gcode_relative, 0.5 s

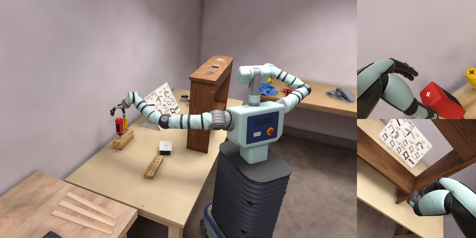R 473 -307 1085, 0 -1 -100, 82 58 0, 0, tips 29 54 86, 17 35 54, 5 34 53. L 566 723 968, 9 11 -99, -61 -78 -14, 72, tips 13 3 104, 18 -81 105, 4 -81 105. Base. Camera -998 965 1787, 80 -36 -47, -39 -92 4

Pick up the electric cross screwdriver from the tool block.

T2 G91 G1 X0.5 Y-1.8 Z-46.5 A1.0 B0.1 C-1.0 S71.9
